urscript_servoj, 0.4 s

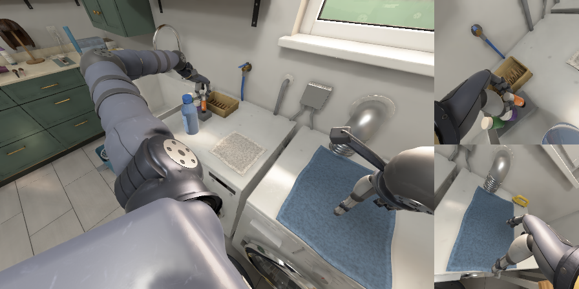R joints 104 12 -90 116 -112 95 -77, 438 49 197, 0 0 -100, 100 0 0, 96, tips 15 -12 123, 24 105 124, 6 106 125, -10 40 66, -22 39 60. L joints 43 107 -63 70 131 -45 -38, 364 742 128, 0 0 -100, -99 -17 0, 15, tips 15 -29 124, 24 -59 126, 6 -60 126, -10 -42 56, -22 -41 51. Torso joints 676. Base. Head 62 47. Camera 87 71 538, 32 60 -73, 88 -47 0
servoj([1.8153, 0.2045, -1.5721, 2.0175, -1.9615, 1.6631, -1.3463]) # right
rq_move(0) # right
set_thumb([0.015, -0.012, 0.123]) # right
set_index([0.024, 0.105, 0.124]) # right
set_middle([0.006, 0.106, 0.125]) # right
set_ring([-0.010, 0.040, 0.066]) # right
set_little([-0.022, 0.039, 0.060]) # right
servoj([0.7485, 1.8606, -1.1081, 1.2183, 2.2848, -0.7811, -0.6559]) # left
rq_move(215) # left
set_thumb([0.015, -0.029, 0.124]) # left
set_index([0.024, -0.059, 0.126]) # left
set_middle([0.006, -0.060, 0.126]) # left
set_ring([-0.010, -0.042, 0.056]) # left
set_little([-0.022, -0.041, 0.051]) # left
set_torso([0.676])
set_base([0.000, 0.000, 0.0000])
set_head([1.0815, 0.8198])

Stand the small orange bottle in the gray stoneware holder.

set_index([0.023, 0.106, 0.124]) # right
set_little([-0.021, 0.038, 0.061]) # right
servoj([0.7550, 1.8525, -1.1290, 1.2043, 2.2954, -0.7742, -0.6763]) # left
rq_move(254) # left
set_thumb([0.017, -0.044, 0.120]) # left
set_index([0.022, -0.051, 0.123]) # left
set_middle([0.006, -0.052, 0.123]) # left
set_ring([-0.011, -0.043, 0.055]) # left
set_little([-0.022, -0.042, 0.051]) # left
set_base([0.000, 0.000, 0.0003])
set_head([1.0789, 0.8203])
